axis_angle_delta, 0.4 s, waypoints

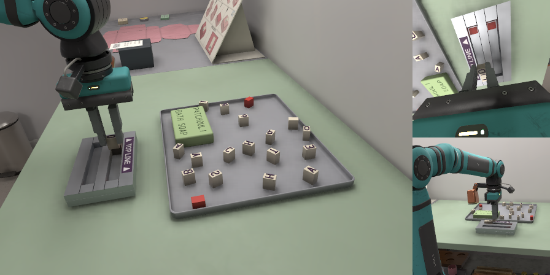R 536 3 66, 0 0 -100, -97 -24 0, 19. Camera 769 -464 349, -10 85 -52, 99 7 -8

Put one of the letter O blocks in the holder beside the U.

position: 0.0 0.2 -2.2; gripper: 0.0
